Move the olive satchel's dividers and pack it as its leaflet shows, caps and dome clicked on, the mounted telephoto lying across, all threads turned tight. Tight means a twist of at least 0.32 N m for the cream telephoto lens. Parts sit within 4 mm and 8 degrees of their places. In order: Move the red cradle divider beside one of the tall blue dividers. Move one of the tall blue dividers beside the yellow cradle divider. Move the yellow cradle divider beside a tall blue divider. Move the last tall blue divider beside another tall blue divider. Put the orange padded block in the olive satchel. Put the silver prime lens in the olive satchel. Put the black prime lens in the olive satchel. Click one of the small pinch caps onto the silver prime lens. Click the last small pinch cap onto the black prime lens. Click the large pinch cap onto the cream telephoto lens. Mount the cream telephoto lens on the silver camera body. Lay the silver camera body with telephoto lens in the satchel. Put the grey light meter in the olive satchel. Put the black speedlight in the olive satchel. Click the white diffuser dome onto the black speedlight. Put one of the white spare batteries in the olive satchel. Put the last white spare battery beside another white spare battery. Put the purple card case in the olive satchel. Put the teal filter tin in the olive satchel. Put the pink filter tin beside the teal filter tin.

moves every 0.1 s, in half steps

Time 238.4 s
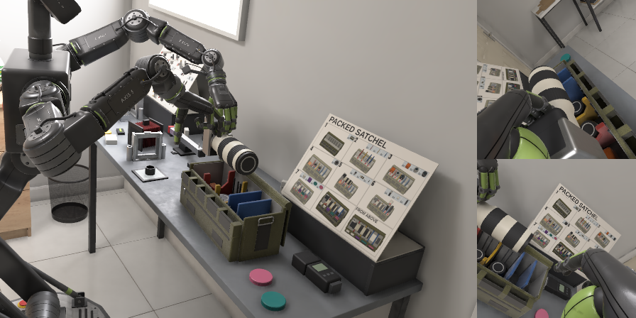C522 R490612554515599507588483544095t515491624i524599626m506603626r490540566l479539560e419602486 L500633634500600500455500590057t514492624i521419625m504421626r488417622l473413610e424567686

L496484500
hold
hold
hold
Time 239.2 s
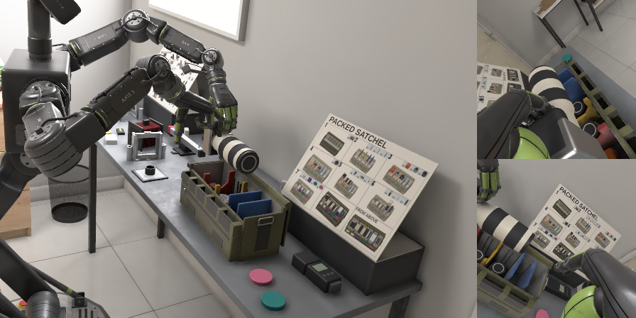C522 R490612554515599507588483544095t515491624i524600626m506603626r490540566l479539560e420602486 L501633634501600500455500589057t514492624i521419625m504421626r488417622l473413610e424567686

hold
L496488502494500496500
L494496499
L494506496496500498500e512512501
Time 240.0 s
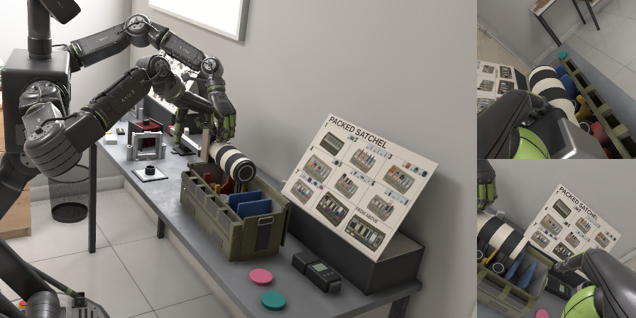C522 R490612554515599507588483544095t515491624i524600626m506603626r490540566l479539560e420602486 L500641632499600501455499589057t514492624i521419625m504421626r488417622l473413610e426571687

L496552502e522554524
L496552502e520558526
R496496502 L496552502e518562524
Re498494498 L496550504e517558517
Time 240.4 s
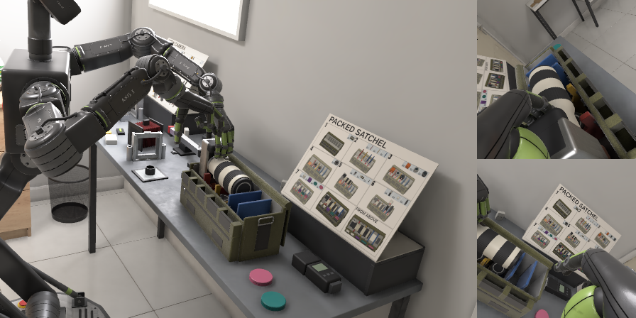C522 R490612554515599507588483544095t515491624i524600626m506603626r490540566l479539560e420602486 L500655632499600500455499590057t514492624i521419626m504421626r488417622l473413610e429582691

L494540501e513544511
L494526501e512530505
L496514502e510522503
L496508502e508518501
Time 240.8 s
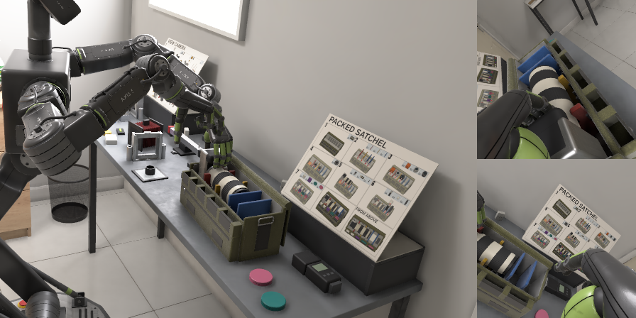C522 R490611554515599507588483544095t515491624i524600626m506603626r490540566l479539560e419602486 L500662632499600500456499590057t514492624i521419626m504421626r488417622l473413610e430588693

L496500502t505449485e508514501
L496494502496500498500e506510503
Le504506502
Le504508502
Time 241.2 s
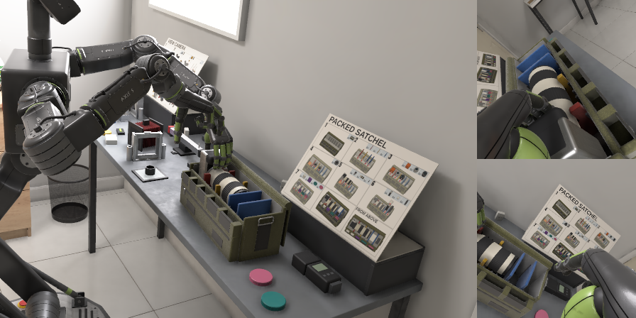C522 R490612554515599507588483544095t515491624i524600626m506603626r490540566l479539560e420601486 L500663632499600500456499590057t515492624i521419625m504421625r488417622l473413610e431589692

Le502510502
hold
hold
L496500502500498500500t504453488i499523496m500511497r500505499
Lt501478498i500511499m500505499r500502500l500499500
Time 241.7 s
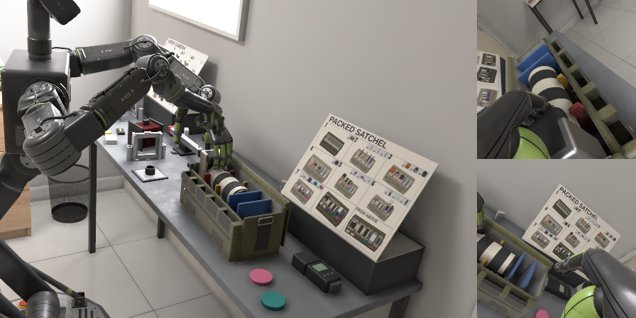C522 R490612554515599507588483544095t515491624i524600626m506603626r490540566l479539560e420602486 L500663632498600501455498589057t515492624i521419625m504421625r488417622l473413610e431589691

Lt500501500i500499500m500500501r500499500
Lt500503500i500497500m500498501r500497500l500498499
Lt500504499i500496500m500495500r500495500l500496499
Lt500510499i500488500m500486500r500487500l499489496
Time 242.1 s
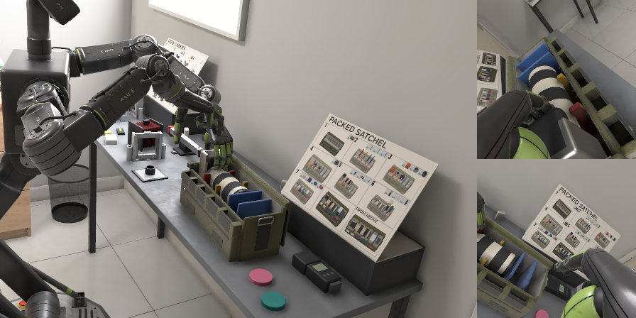C522 R490612554515599507588483544095t515491624i524600626m506603626r490540566l479539560e420602486 L500663632498600501455499589063t515495624i521415626m504420625r488414622l473411609e431589692

Li500483499m500481499r500487500l499489495
Lt500505500i500491499m500481499r500494500l500493497
Lt500499501i500501500m500487499r500501500l501500500
L496486500m500498500l500502501
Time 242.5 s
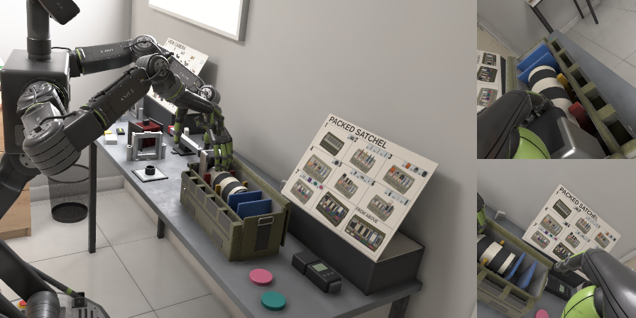C522 R490612554515599507588483544096t515491624i524601626m506603626r490540566l479539560e420602486 L500663632499600500455499589087t515503624i521403625m504399624r488404622l473402606e431589692

L496466502m500505501e496492506
L498442504m500507501e493486507
L498428504
L496422502t500499500
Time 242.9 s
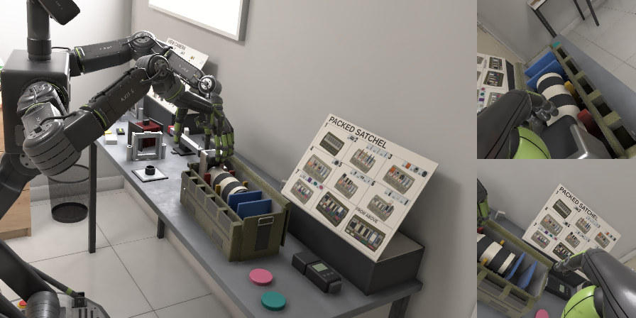C522 R490612554515599507588483544096t515491624i524601626m506603626r490540566l479539560e420602486 L500653632499600501455499589081t515502624i521406626m504405625r488405622l472405607e429585693

L496422500500502500500
L496446500
L498476502
hold
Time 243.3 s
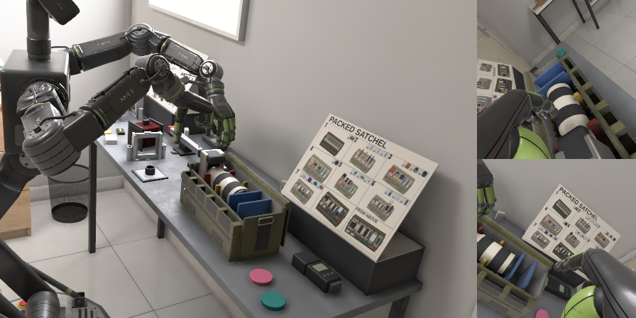C522 R490612554515599507588483544096t515491624i524601626m506603626r490540566l479539560e420602486 L499642632499600501455499589080t515501624i521406626m504405625r488405622l472405607e427580693

hold
hold
hold
L496498500
hold
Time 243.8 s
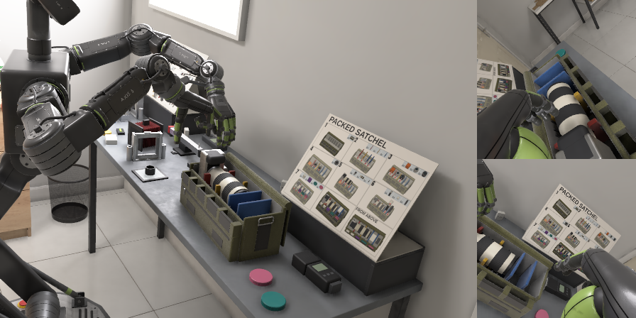C522 R490612554515599507588483544096t515491624i524601626m506603626r490540566l479539560e420602486 L500642632499600501455499589080t515501624i521406626m504405625r488405622l472405607e427580693

L496498502
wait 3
Rt500499500i500502499m500498500
Ri497503499m499477497
Rt500498500i494504499m498456482
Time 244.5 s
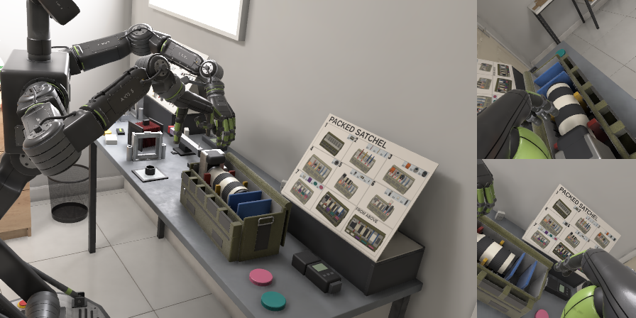C522 R490612554515599507588483544093t515490624i523601626m506597625r490540566l479539560e420602486 L499642632499600501455499589080t515501624i521406626m504405625r488405622l472405607e427580693

Rt500498500i493505498m499448460
Ri495503498m501465455
Ri497502499m501485468
hold
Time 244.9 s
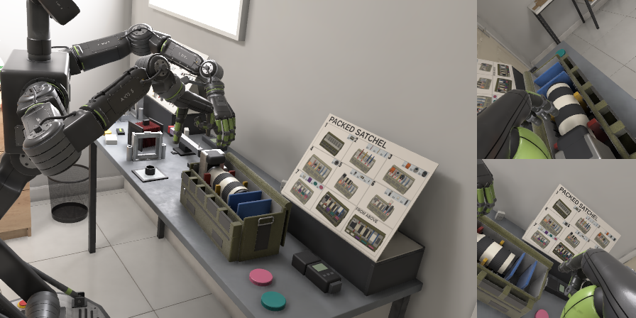C522 R490612554515599507588483544070t515488623i516603625m506544579r490540566l479539560e420602486 L499642632499600501455499589080t515501624i521406626m504405625r488405622l472405607e427580693

hold
hold
L496474502
L496448502
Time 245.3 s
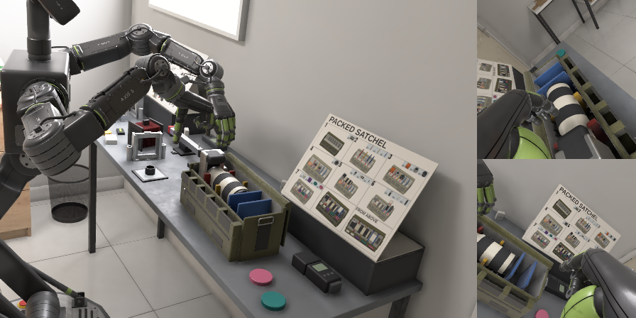C522 R490612554515599507588483544071t515488623i515605624m506543575r490540566l479539560e420602486 L499640632498600501455499590080t515501624i521406626m504405625r488405622l472405607e427579693

L496422502
L496408502498500500500
L496398502
L496406502
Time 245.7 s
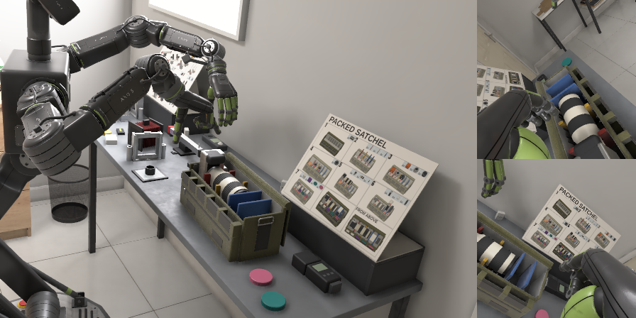C522 R490612554515599507588483544071t515488623i515605624m506543575r490540566l479539560e420602486 L499622633499600500455499589080t515501624i521406626m504405625r488405622l472405607e424572691

L496440502
L498478502
hold
hold
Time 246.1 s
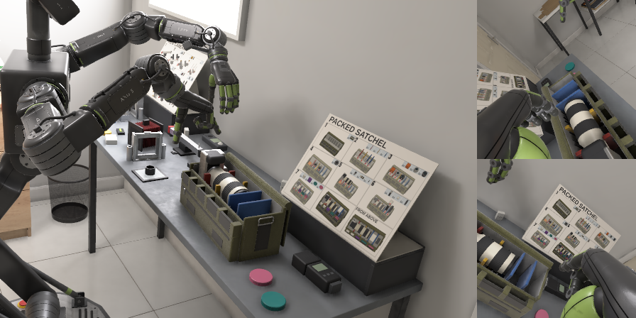C522 R490612554515599507588483544071t515488623i515605624m506543575r490540566l479539560e420602486 L499614632499600500455499589080t515501624i521406626m504405625r488405622l472405607e424569689

hold
hold
hold
L496496496494502497500
L495494488486506495500
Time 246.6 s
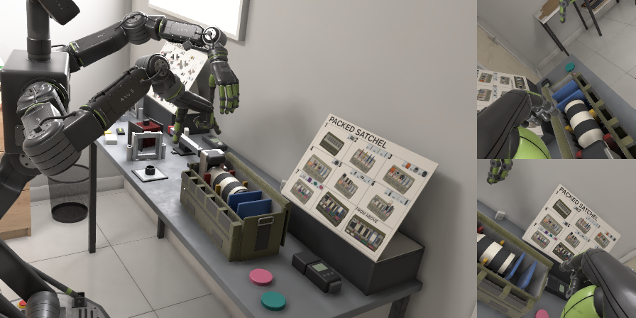C522 R490612554515599507588483544071t515488623i515605624m506543575r490540566l479539560e420602486 L499614632499600500455499589080t515501624i521406626m504405625r488405622l472405607e424570690

L494492479477510492500e500514518
L494484471467512489500e500520526
L495474467457512484500e501530536
L499460470448508479500e498540546
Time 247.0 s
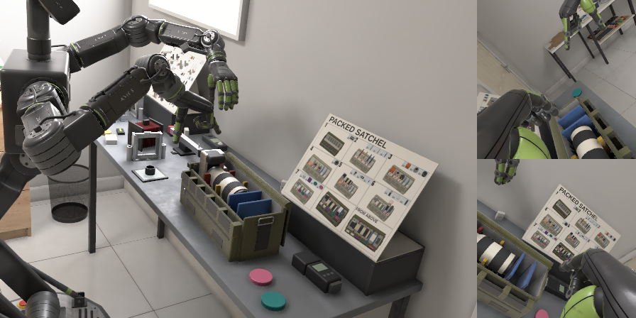C522 R490611554515599507588483544071t515488623i515605624m506543575r490540566l479539560e420602486 L499611624506597475465525590080t515501624i521406626m504405625r488405622l472405607e424574696

L500448478442502477500e494546552
L503432492438496473500e489554557
L507420515436486470500e483558563
L513414541436474470500e476566566
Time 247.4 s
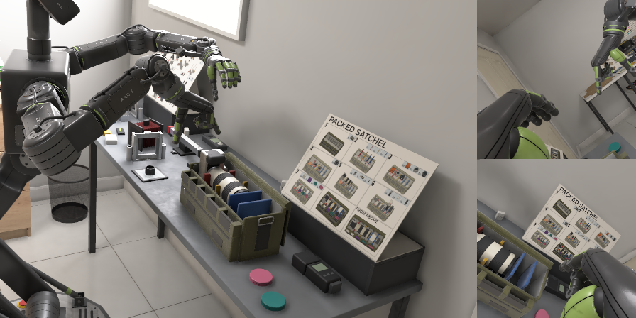C522 R490612554515599507588483544071t515488623i515605624m506543575r490540566l479539560e420602486 L501596620524573436472568568080t515501624i521406626m504405625r488405622l472405607e421584708

L516416572440464475500e466568567
L517428602447454481500e458568567
L513446626457448488500e448570566
L502468643468444497500e436568565
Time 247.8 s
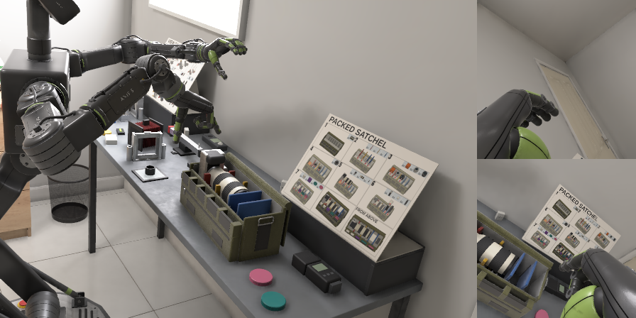C522 R490611554515599507588483544071t515488623i515605624m506543575r490540566l479539560e420602486 L506579639555540427469591526080t515501624i521406626m504405625r488405622l472405607e411598723

L487498649479444508500
Re502498500 L470522644492448519500e419560555
L451544632504456526500e416548547
L436560619515464535500e412534541
